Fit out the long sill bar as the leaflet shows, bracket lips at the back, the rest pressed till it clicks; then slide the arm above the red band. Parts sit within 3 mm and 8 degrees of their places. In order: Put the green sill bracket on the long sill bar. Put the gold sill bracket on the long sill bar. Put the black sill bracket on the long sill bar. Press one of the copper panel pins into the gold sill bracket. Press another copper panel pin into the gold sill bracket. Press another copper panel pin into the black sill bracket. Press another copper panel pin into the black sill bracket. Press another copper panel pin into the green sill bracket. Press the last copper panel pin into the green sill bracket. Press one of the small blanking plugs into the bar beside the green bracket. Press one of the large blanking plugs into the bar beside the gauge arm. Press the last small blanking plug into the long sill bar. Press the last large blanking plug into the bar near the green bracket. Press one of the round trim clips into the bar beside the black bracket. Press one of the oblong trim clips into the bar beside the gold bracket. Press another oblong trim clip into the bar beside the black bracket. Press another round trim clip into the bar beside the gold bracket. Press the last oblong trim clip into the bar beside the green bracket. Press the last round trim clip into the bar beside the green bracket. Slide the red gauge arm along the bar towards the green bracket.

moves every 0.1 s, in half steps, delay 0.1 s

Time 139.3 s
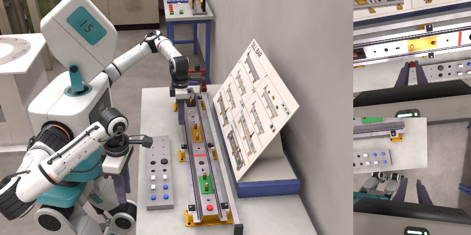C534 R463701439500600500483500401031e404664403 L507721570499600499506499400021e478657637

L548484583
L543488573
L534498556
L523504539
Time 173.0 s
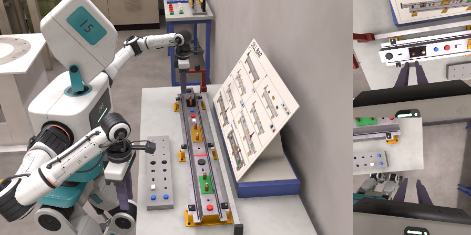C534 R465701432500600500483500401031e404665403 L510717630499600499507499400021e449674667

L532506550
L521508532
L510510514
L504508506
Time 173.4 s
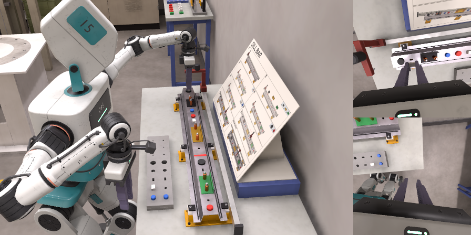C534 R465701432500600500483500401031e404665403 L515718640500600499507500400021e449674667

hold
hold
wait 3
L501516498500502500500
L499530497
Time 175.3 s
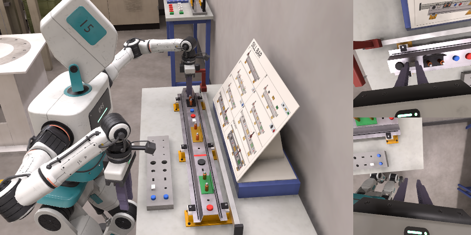C534 R465701432500600500483500401031e404665403 L516729640500600500506500400021e448677668

hold
hold
L501490498500500500510
L501490498501500498509
hold
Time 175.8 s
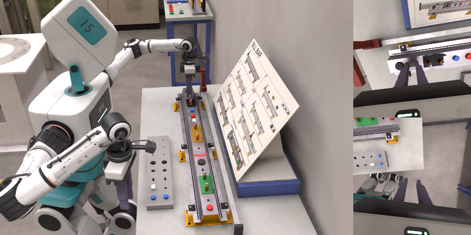C534 R465701433500600500483500401031e404665403 L516729640500600500506500400021e448677668

hold
R501502503 L497502501499500502500
R503508509 L497492501
R504514518500498500500 L498478499
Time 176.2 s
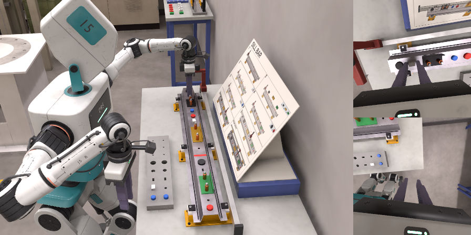C534 R465701433500600500483500401031e404665403 L516728640501600500506500400030e448677668

R508524532500496500500 L491464489500504500500
R514534547500494500500 L480452477500508500500
R518546561500492500500 L469446460500510500500e501484498
R521554570502490501500 L460442449500512500500e501478496
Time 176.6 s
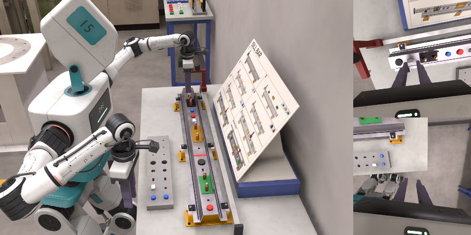C534 R467706440500600500486500401031e407664403 L513720637501600500503500400030e448676667

R524556575502488501500 L452442442499514502500
R524558575501488498500e549484516 L449446437499516502500
R523560577501490498500 L449450437499514502500
R523560577503490499500 L450454439499512502500
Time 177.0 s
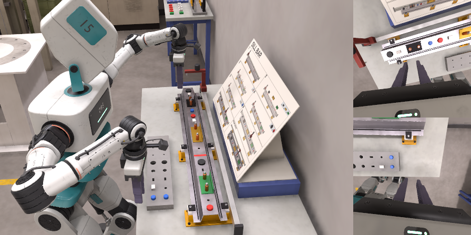C534 R472719456499600499494499400031e417661406 L504707624501600500492500400030e449671666

R524560575503490499500 L459466446499512502500
R523560571501490498500 L466480457499510502500
R519558563501490498500e559500532 L477498474
R517554552503492499500e548504528 L490510486497502501500
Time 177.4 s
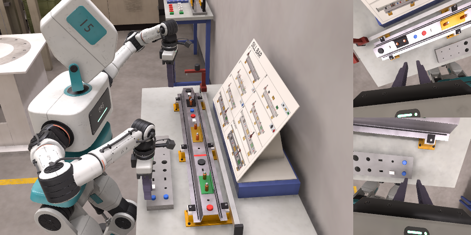C534 R477732472499600499502499400031e432660413 L494700613501600501484501401030e451667664

R511544529503494499500 L496508494e496498501
R505536510
R501524503 L501500498
R502514501
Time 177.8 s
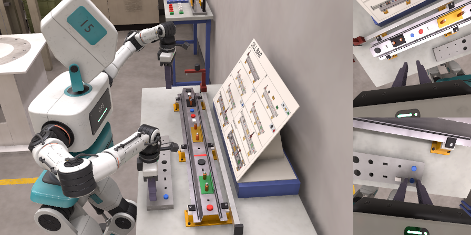C534 R479743480499600500506500400031e440662417 L493701611501600500483500402030e451666664

R500506500
hold
hold
hold
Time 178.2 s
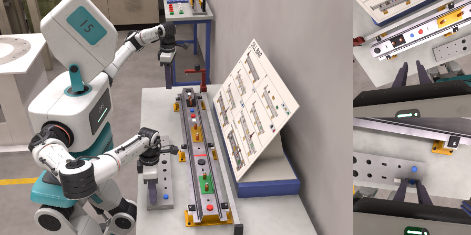C534 R479745480500600500506500400031e440663417 L493701611501600500483500402030e451666664

R500500500500500500469
hold
hold
hold
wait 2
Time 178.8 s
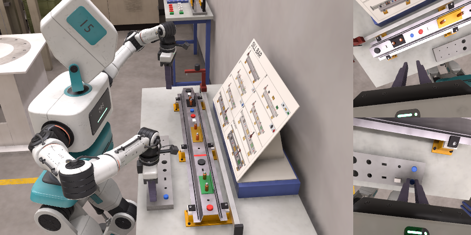C534 R479745480500600500506500400017e440663417 L493701611500600500483500402030e451666664

R500498500
R500496500
R500490500
R500482500
R503472503
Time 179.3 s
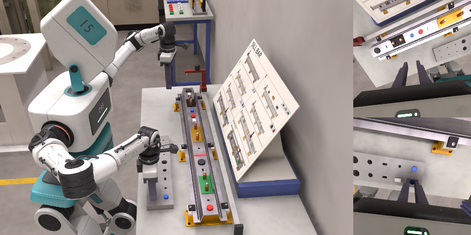C534 R479743480500600500506500400017e440662417 L493701611500600500483500402030e451666664

R510460509
R521456526
R536460545
R550464561e552470559
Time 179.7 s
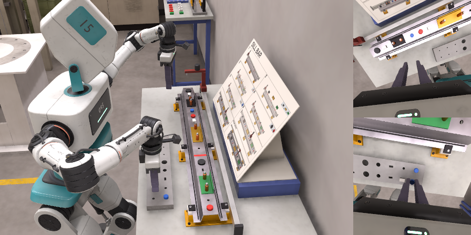C534 R482734484500600500506500400017e441659419 L493701611501600500483500402030e451666664

R559464570
R564466574
R563470576
R563470576
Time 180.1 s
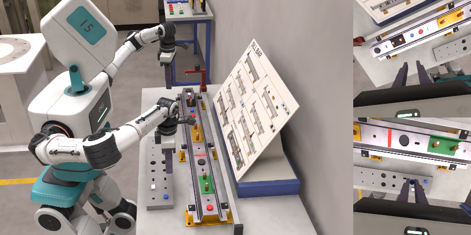C534 R495727500499600500506500400017e454654435 L493701611501600500483500402030e451666664

R563472578e541490587
R563476576e537492592
R565476576
R562480573
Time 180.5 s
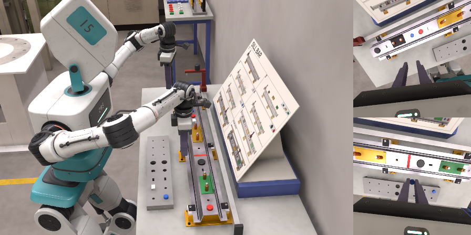C534 R509720517499600500506500400017e463652455 L493701611501600500483500402030e451666664

R558484566
R548492554
R536502539
R524506523
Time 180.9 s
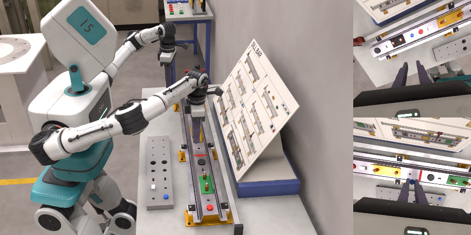C534 R521718531499600500506500400017e469655475 L493701611501600500483500402030e451666664

R510510509
R504508501
hold
hold
